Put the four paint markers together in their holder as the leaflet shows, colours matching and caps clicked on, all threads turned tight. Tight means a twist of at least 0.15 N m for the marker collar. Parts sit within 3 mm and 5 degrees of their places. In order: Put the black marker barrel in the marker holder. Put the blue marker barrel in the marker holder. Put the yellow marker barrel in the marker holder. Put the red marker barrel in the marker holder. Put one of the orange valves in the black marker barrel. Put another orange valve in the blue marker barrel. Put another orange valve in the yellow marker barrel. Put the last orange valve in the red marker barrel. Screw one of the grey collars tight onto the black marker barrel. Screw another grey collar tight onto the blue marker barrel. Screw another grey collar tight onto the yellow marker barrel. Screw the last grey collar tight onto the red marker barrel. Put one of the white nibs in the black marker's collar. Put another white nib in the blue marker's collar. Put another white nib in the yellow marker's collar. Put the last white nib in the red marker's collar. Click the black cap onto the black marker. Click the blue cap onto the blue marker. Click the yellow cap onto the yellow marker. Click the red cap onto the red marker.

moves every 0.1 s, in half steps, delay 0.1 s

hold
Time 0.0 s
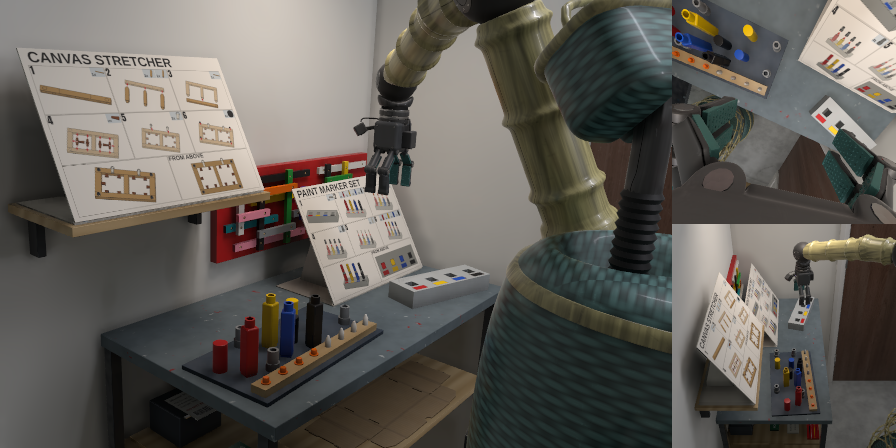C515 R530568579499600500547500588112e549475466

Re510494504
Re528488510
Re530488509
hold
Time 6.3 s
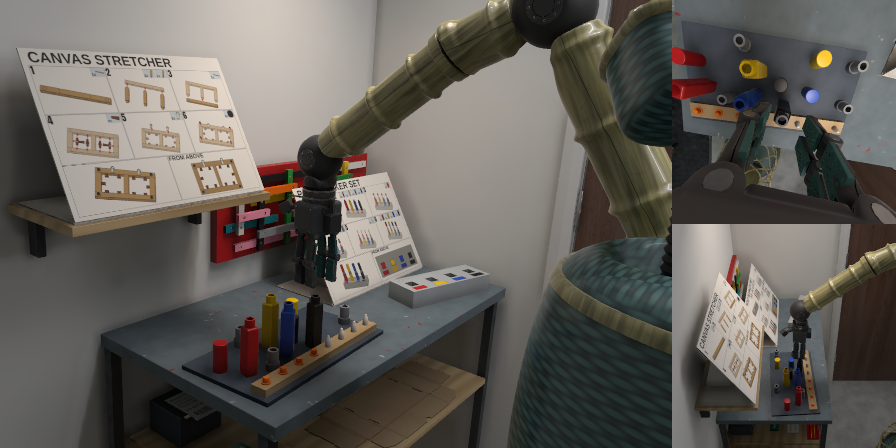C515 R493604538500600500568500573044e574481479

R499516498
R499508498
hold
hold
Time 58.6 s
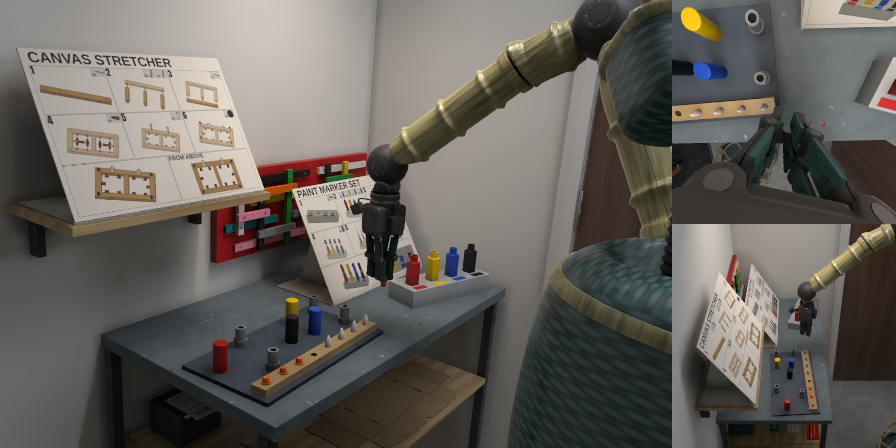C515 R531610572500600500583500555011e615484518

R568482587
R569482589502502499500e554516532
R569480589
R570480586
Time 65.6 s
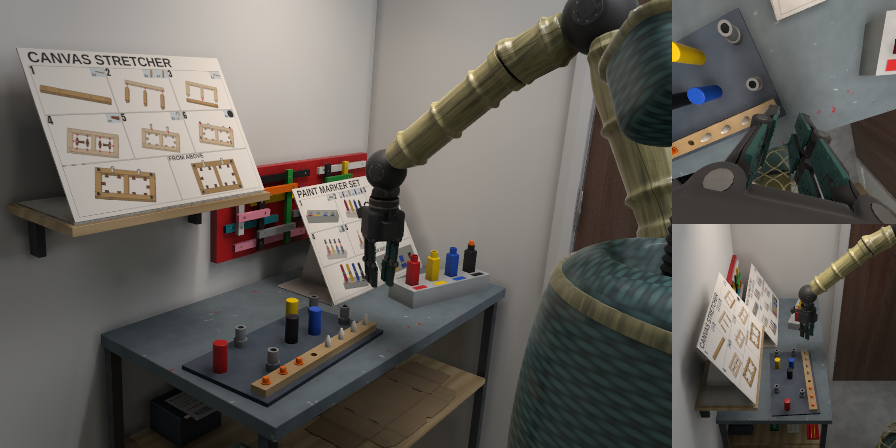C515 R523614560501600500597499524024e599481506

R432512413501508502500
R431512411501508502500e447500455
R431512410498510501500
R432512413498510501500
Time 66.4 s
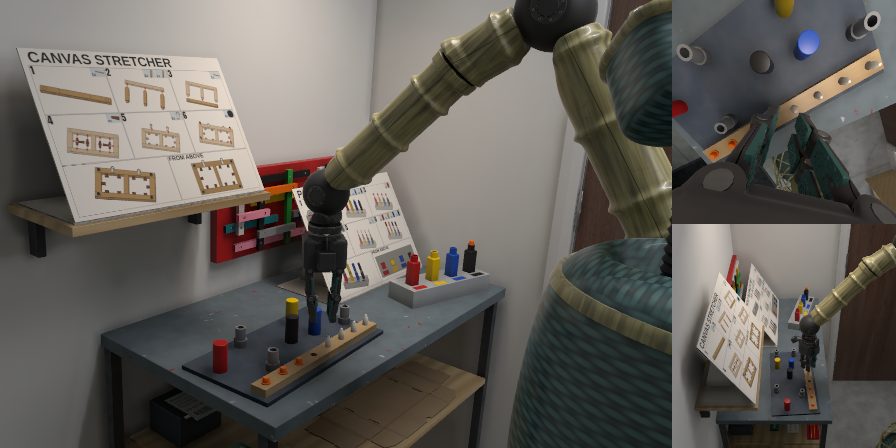C515 R493620523501600501599499512024e573482483

R459534448499506503500
R476540469498504501500
R490534487e480514508
R497522497e490508513
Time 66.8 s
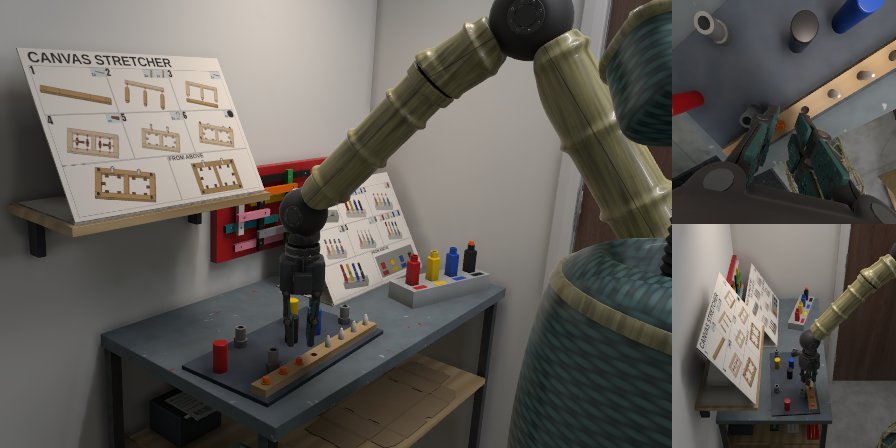C515 R487627515501600500600499508024e566485479

R501510502e497504508
Re501502502
R500500500
hold
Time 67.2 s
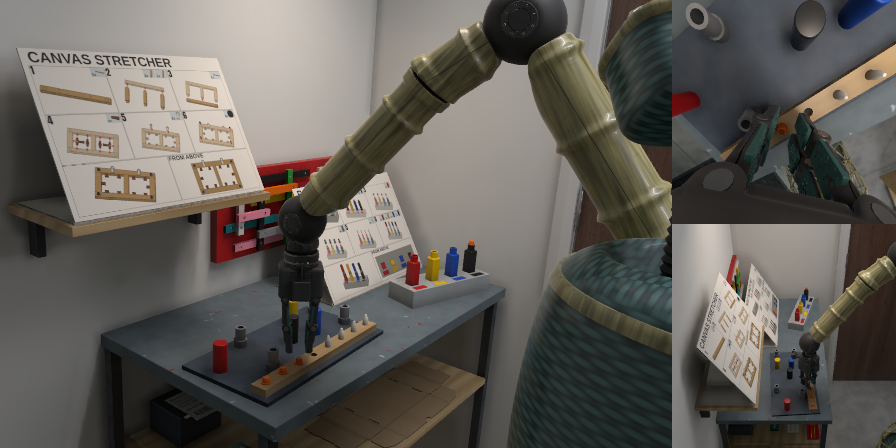C515 R486629515500600500600500508024e565487481

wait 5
R501500502
hold
hold
hold
R502514499
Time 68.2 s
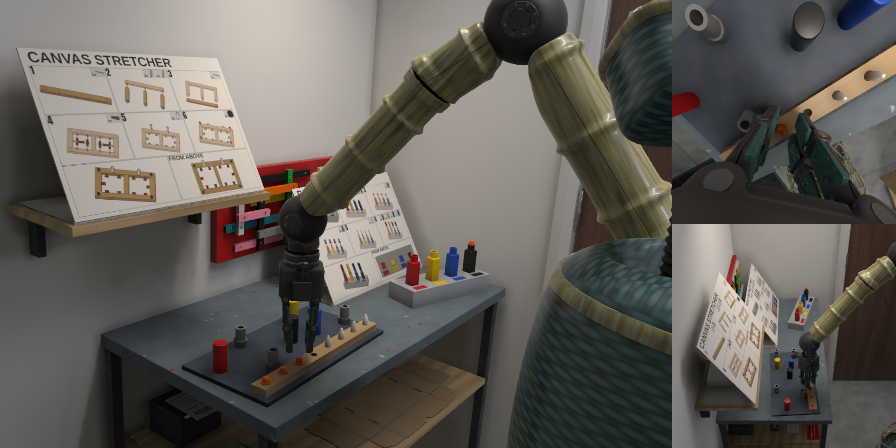C515 R487629515500600500600500508024e565487481

R502526499
R502528499
R500520500
R500510500
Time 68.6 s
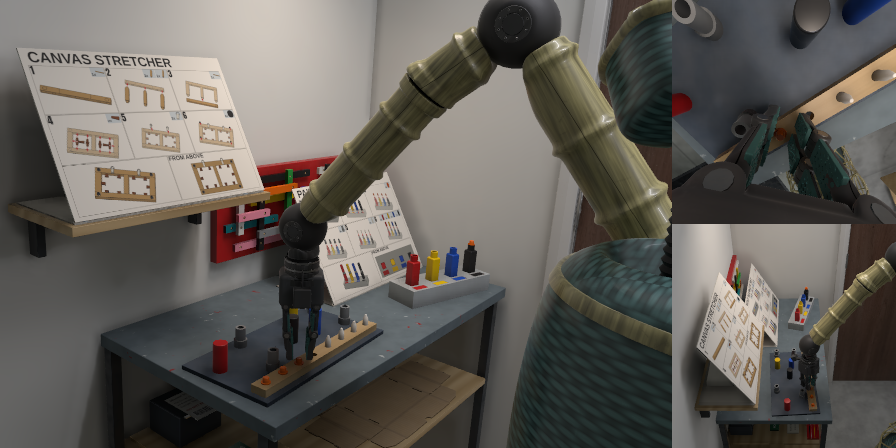C515 R487634515500600499600500508024e562489482

hold
hold
R501500497500500500476
hold
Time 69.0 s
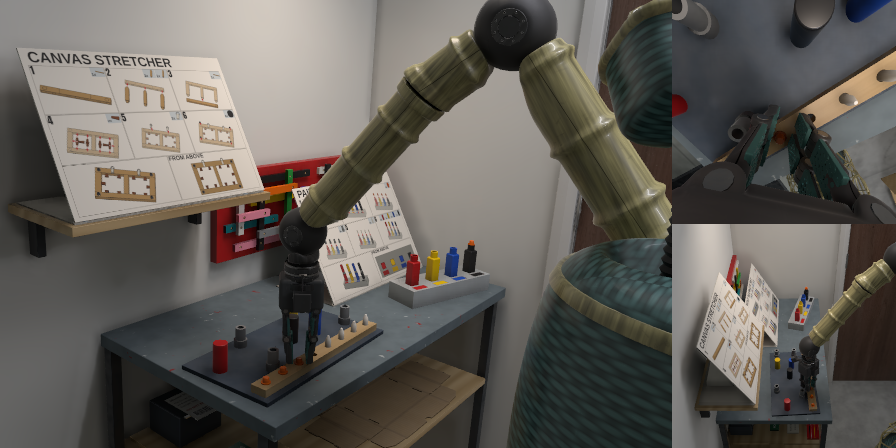C515 R487634515500600500600500508024e562489482

R500500500
hold
hold
hold
R500484500
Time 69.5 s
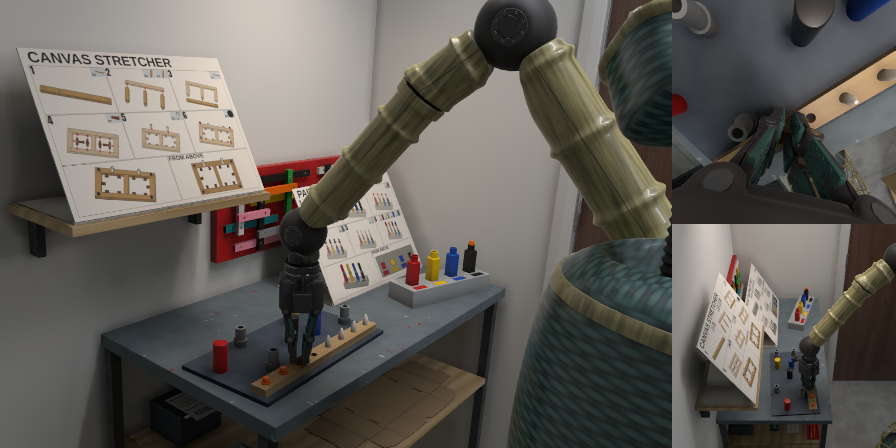C515 R487634515500600499600500508011e562489482

R500468500
R504450505
R511442515500498500500
R529442538500496500500e551474518
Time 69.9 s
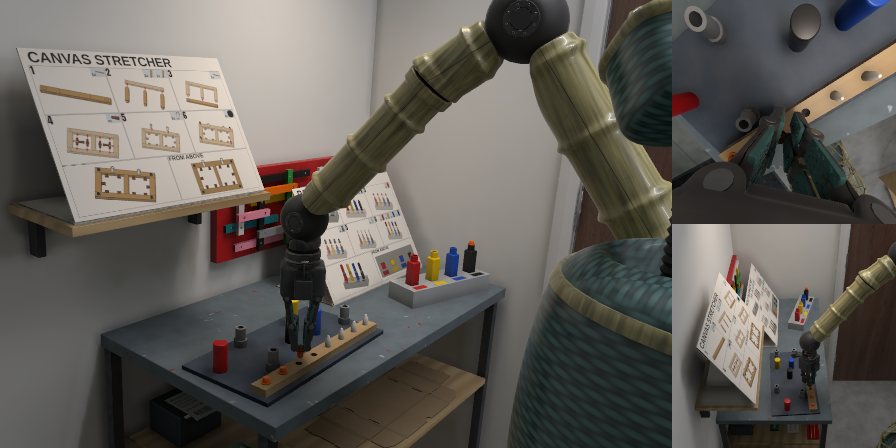C515 R488625516500600500600500509011e568485481

R547452563500496500500e557476535
R559464580500494500500e559482545
R561474585500494500500e556488548
R561478585500494500500e554492547
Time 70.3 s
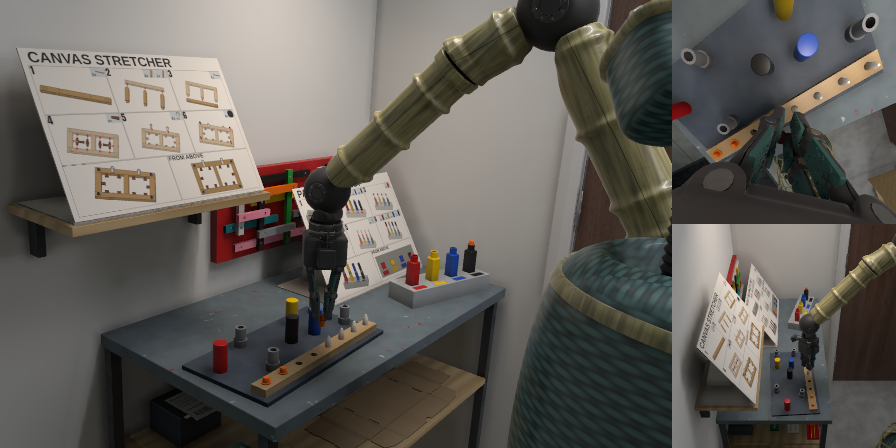C515 R500616532499600500599501513011e581481490

R563480586501494497500e553494545
R564482588501494497500
R563482586502496499500
R563480586500496500500
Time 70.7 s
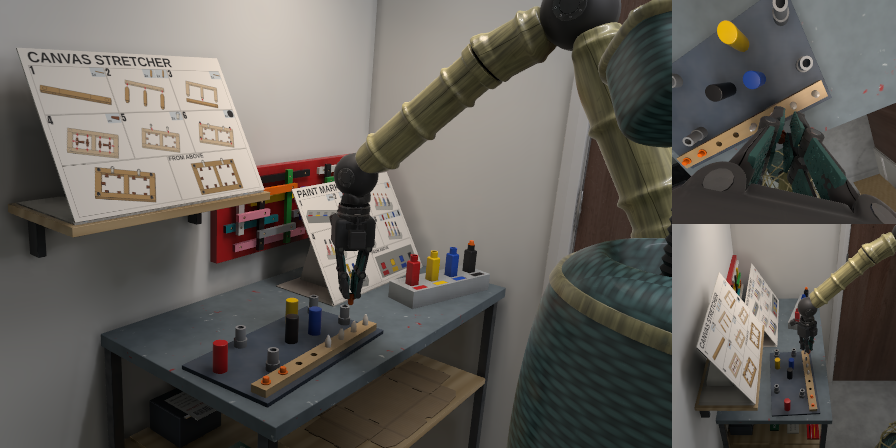C515 R512613549500600499599500517011e590480498

R563480586502494499500
R563482586502494499500
R562482587502494499500e555508545
R562480587500494500500
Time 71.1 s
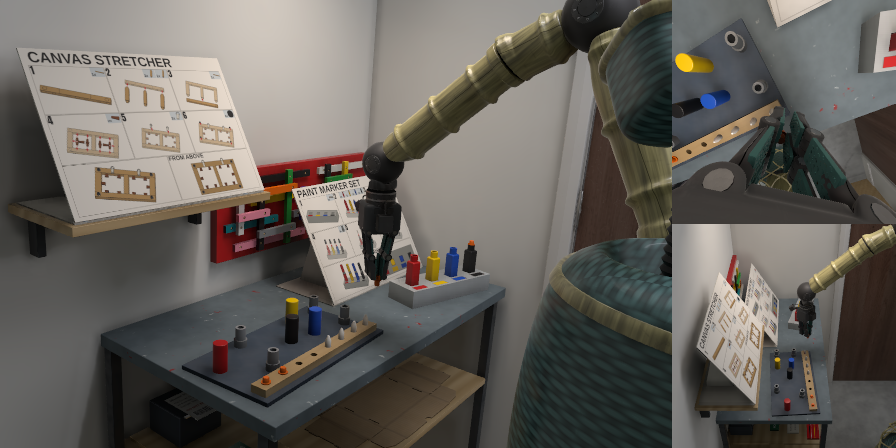C515 R526609568500600500598500521011e602480507

R564482588500494500500
R563480586502494499500
R563480585501494497500
R563480586501494497500
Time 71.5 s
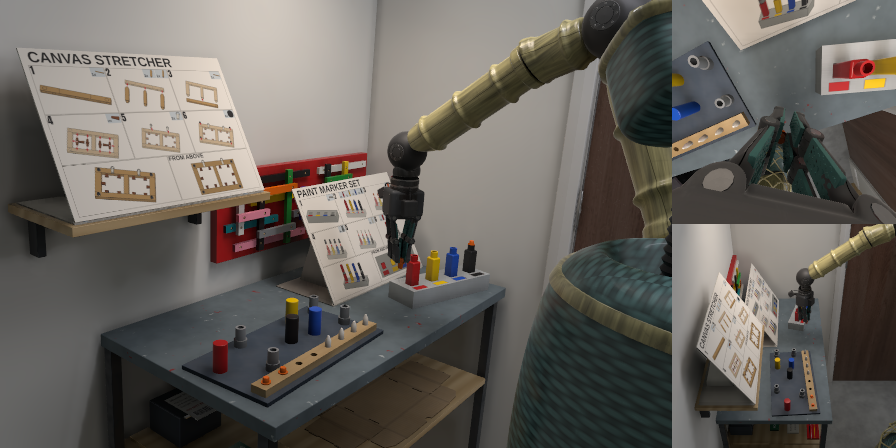C515 R543604589500600500597500526011e617484518

R562482589500494500500e549520541
R562482587500494500500e549522541
R563482586502496499500e544524538
R563482586502496499500
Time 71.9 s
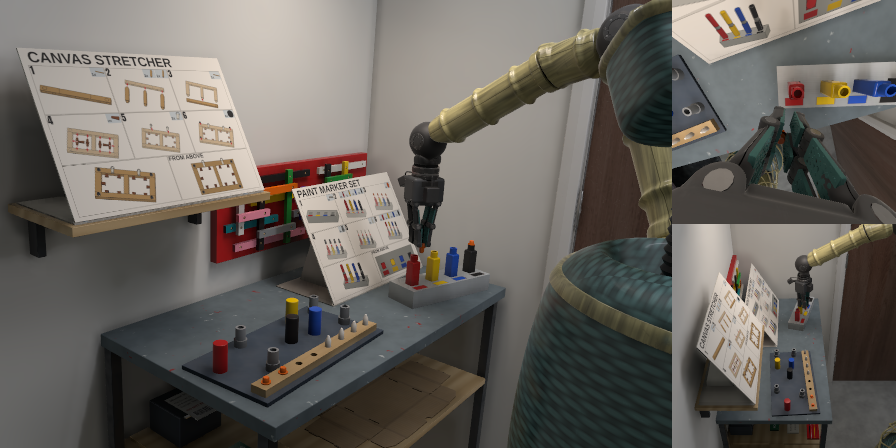C515 R557600608500600499595500530011e627489527

R562482587502494499500
R562482587502494499500
R560482584500494500500
R557490576500494500500
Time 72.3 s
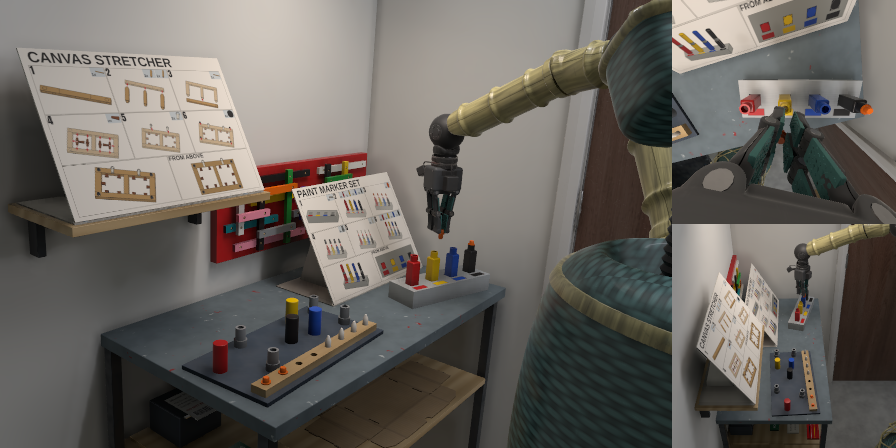C515 R571596627500600499594501534011e635495535

R549500566502496499500e521532535
R532516547502496499500
R518528527
R506528510
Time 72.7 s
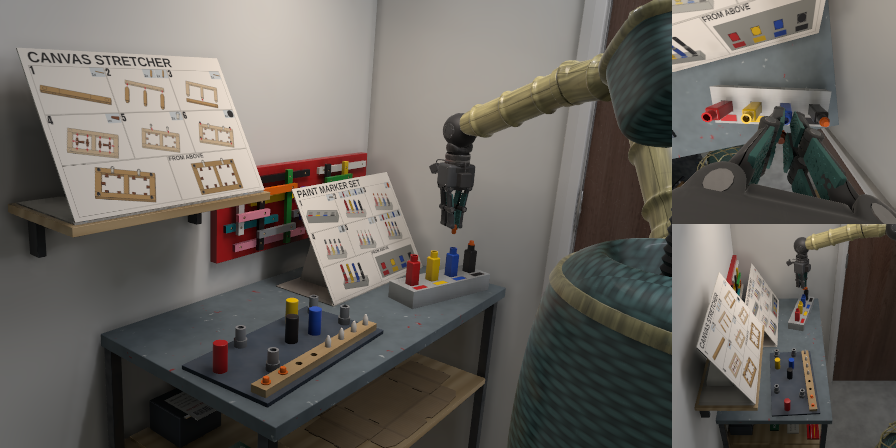C515 R579599638500600499593501537011e638501541

R501520502
hold
R498502496
hold
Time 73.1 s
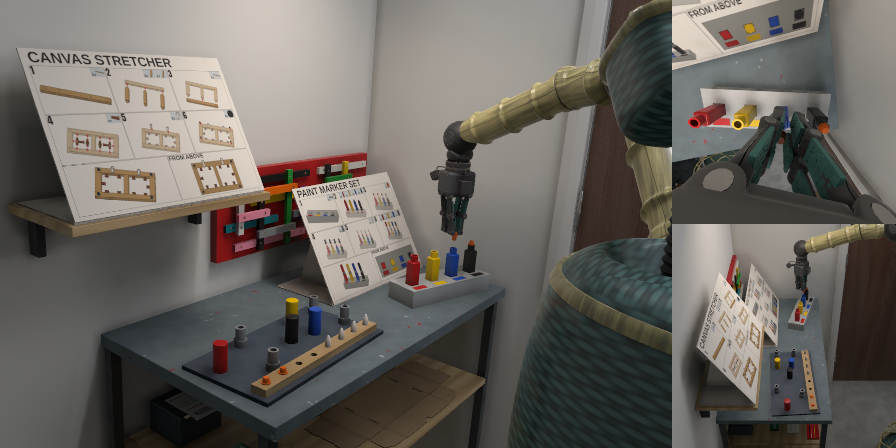C515 R579602638500600500593500537011e638502542

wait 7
R499498498
hold
hold
R501506497
R501516497
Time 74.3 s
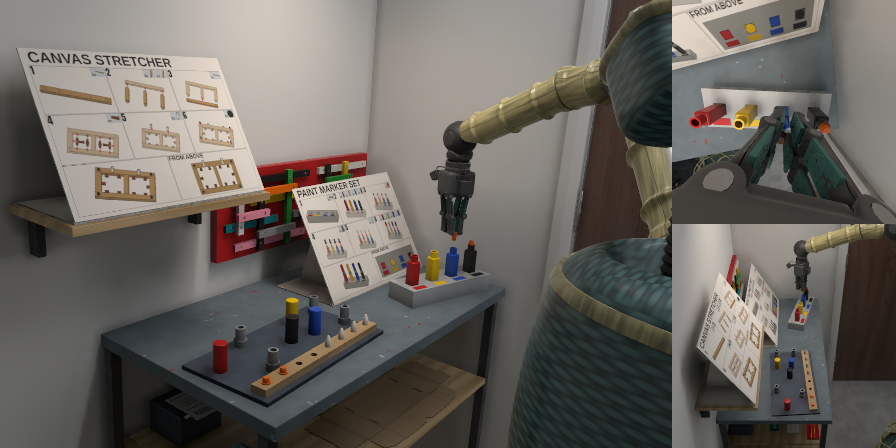C515 R579602638500600500593500537011e638502542

R501524497
R499526498
R499520498
R500512500
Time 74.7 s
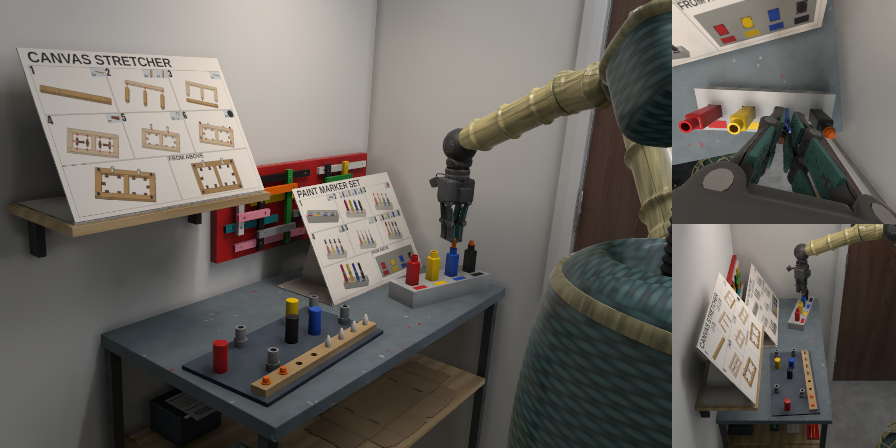C515 R579608638500600500593500537011e637503543

R500506500
hold
hold
hold
R499504498
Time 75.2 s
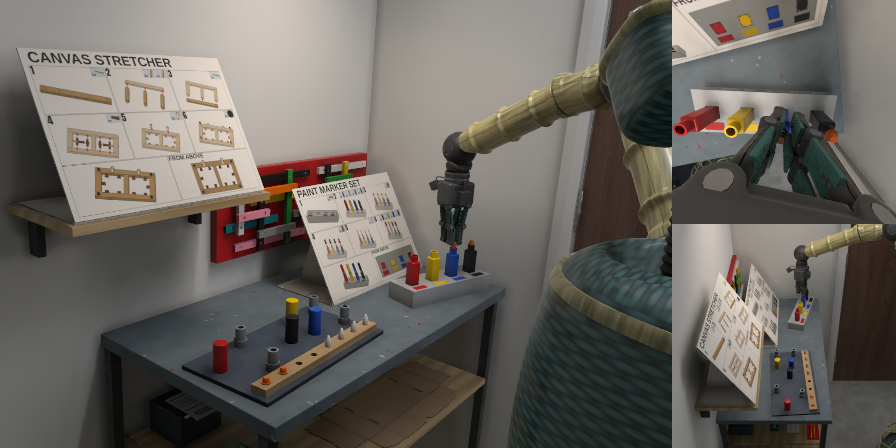C515 R579609638500600500593500537011e637504543

R499508498
R499508498
R499504498500500500513
hold
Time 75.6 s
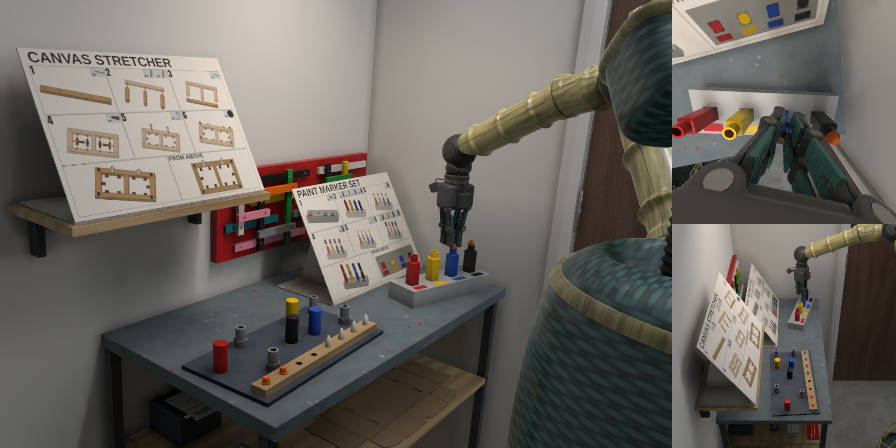C515 R579610638500600500593500537011e637504544

hold
R500500500
R500498500
R498484496
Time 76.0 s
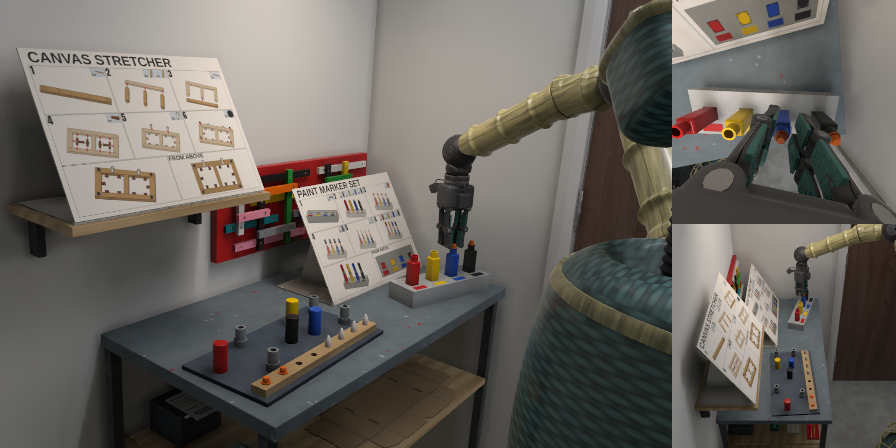C515 R579610638500600500593500537024e637504544

R494472490500498500500
R478466468500496500500
R462470444500494500500e496468469
R449482422500494500500e490464465
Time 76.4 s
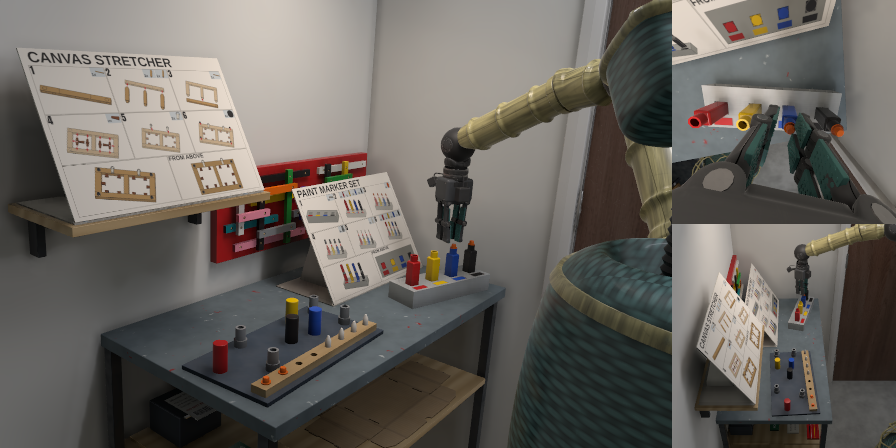C515 R575605631500600500592501539024e636499539

R440494410500494500500e482464462
R437506405499492498500e477468464
R438510406499492498500e475472465
R438512406500492500500
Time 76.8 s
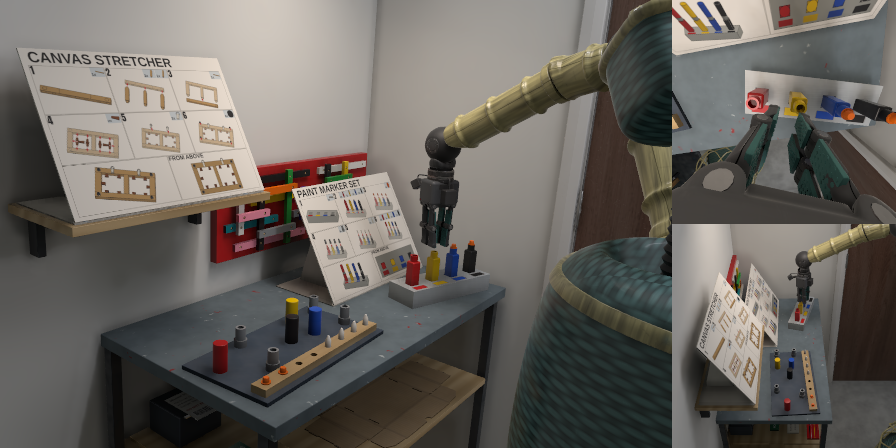C515 R561605612501600500590499544024e631492531

R438510406498492501500
R435510405498494501500
R436512407498494501500e468480470
R438512406500492500500e469482472
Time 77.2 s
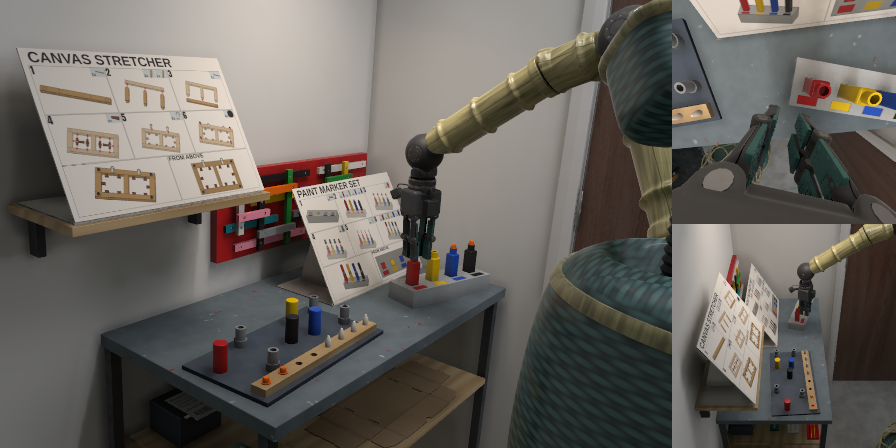C515 R547608592501600500587499549024e623487524

R439512408500492500500e466484469
R438510406498492501500e461484468
R436510407499492503500e459486469
R438512406499492503500e457488468
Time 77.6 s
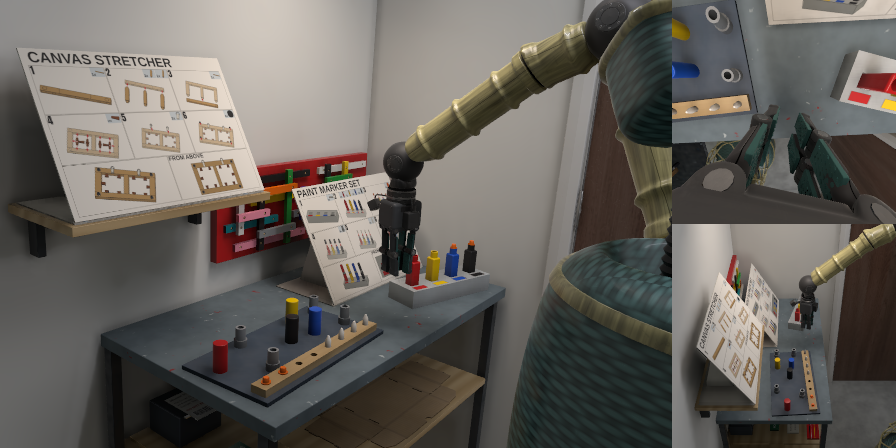C515 R534610572500600500584499554024e614483516

R438512406498492501500e455492469
R436510407498494501500e454492467
R436510407500494500500e452494468
R438512406500492500500e452496468
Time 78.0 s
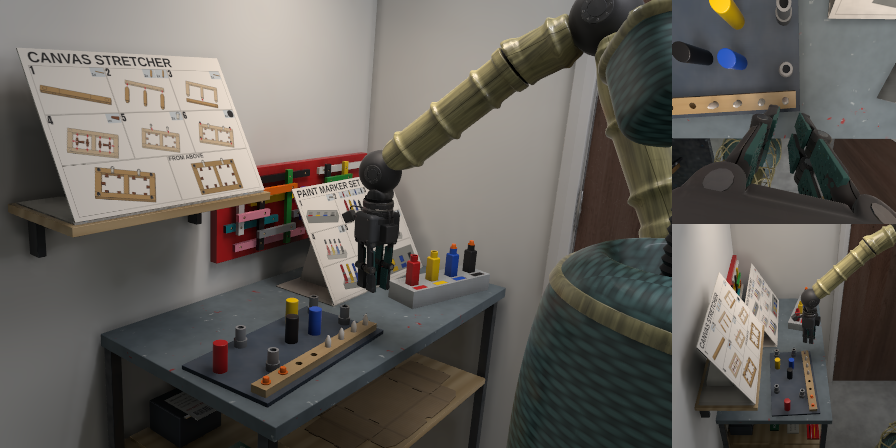C515 R520613551501600501581499558024e603481509

R439512408498492501500e451498466
R437512409498492501500e449498465
R436512407498492501500e449500465
R438512406498494501500e450502462
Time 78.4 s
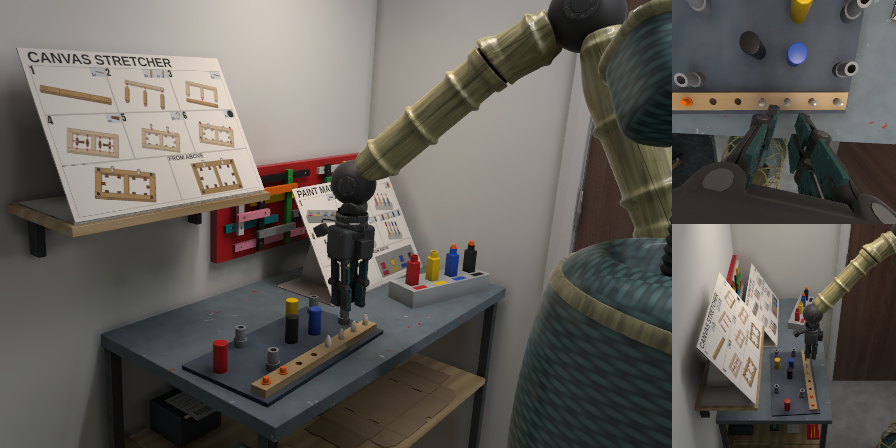C515 R506616531501600500578499563024e591481500

R439512408499494503500e450504462
R437512409501492502500e450506462
R437514409500492500500e448510463
R441518414498492501500e447512465
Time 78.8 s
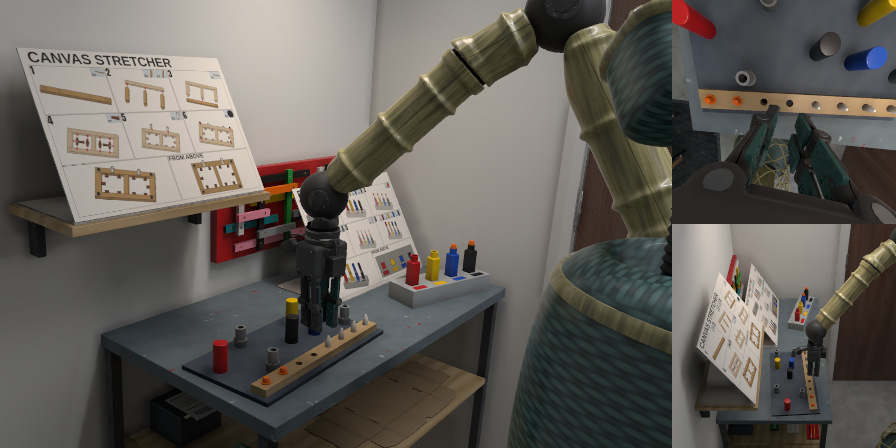C515 R492619511501600501574499567024e579482491

R447522422498494501500e450514468
R464532443498496501500
R477540466498496501500
R490534487
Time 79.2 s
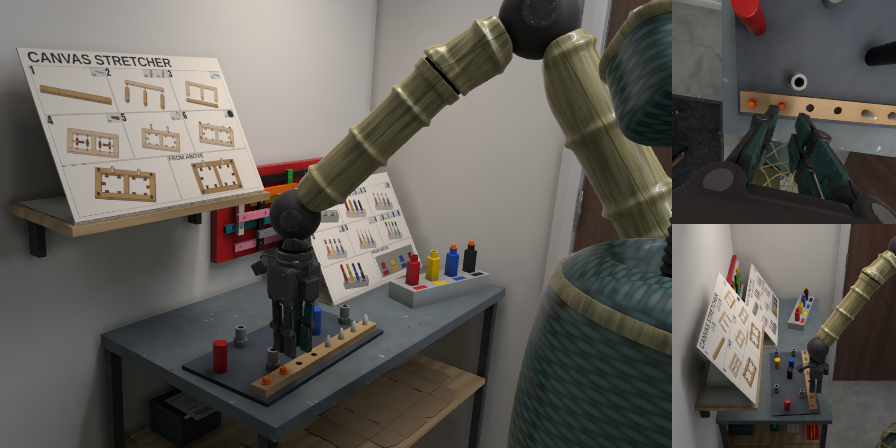C515 R484624499501600500572499570024e571485486

R497524497
hold
R500504500
hold
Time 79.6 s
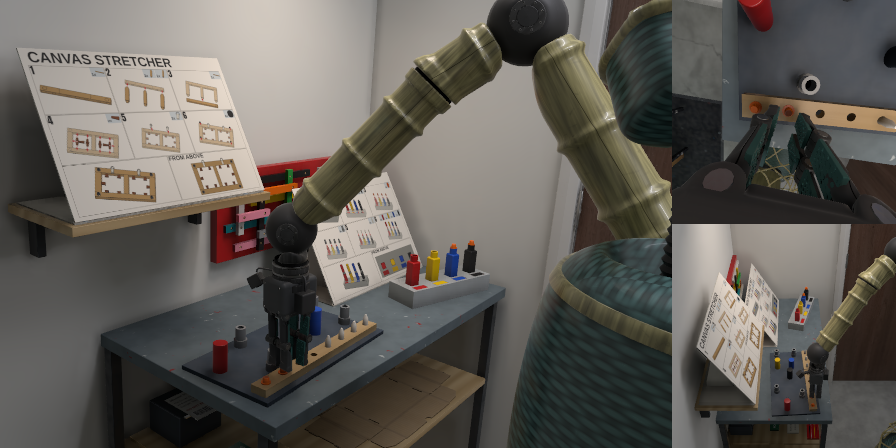C515 R483629498500600500571500570024e567487487

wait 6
R501500502
hold
hold
hold
R503512501
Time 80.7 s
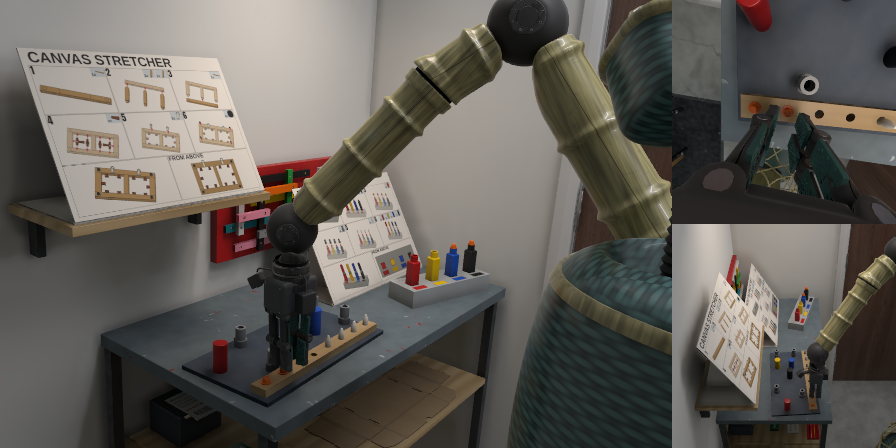C515 R483629499500600500571500570024e567487487

R503526503
R501528502
R500520500
R502510499
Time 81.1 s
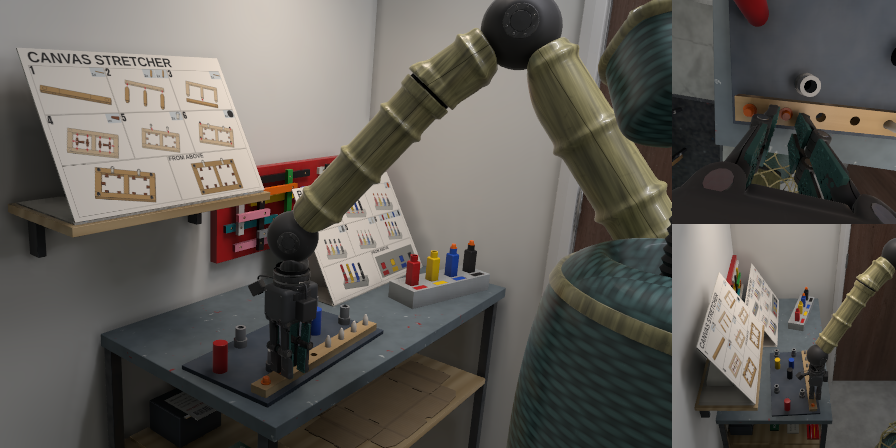C515 R483634499500600499571500570024e565489488

R502504499
hold
R500500500500500500476
hold
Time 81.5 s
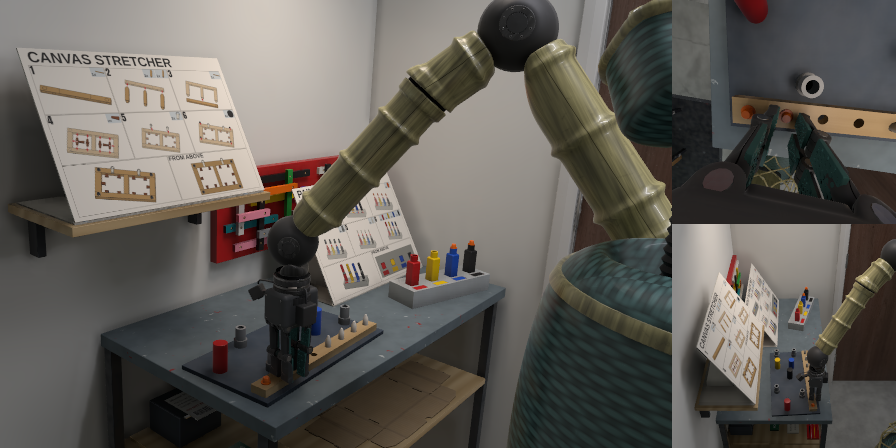C515 R483635499500600500571500570024e564489488

hold
hold
hold
hold
R500486500
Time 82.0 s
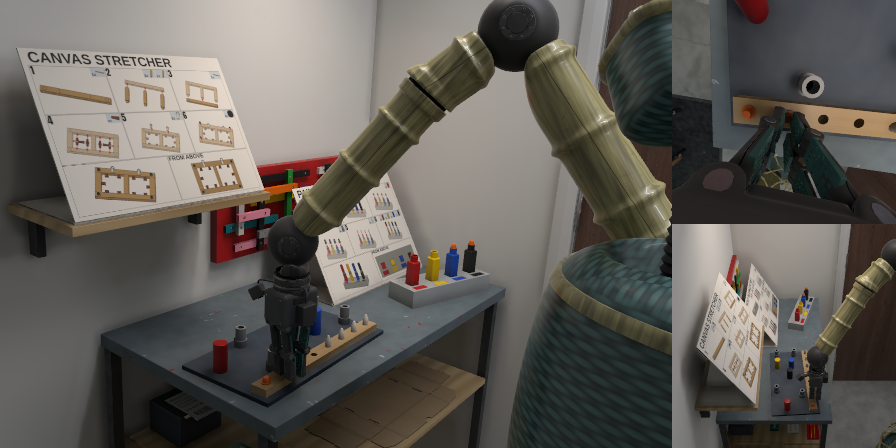C515 R483634499500600500571500570011e564489488

R500470500
R504452505
R510442513
R523442536
